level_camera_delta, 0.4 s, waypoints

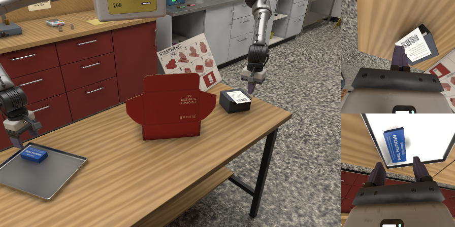R -549 649 850, 0 100 0, -35 0 -94, 66. L 371 601 1157, 0 100 0, -84 0 54, 0. Base. Camera 740, 0 53 85, 100 0 0

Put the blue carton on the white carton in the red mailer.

R513557495500500500500 L500500500500500500500 B500500500
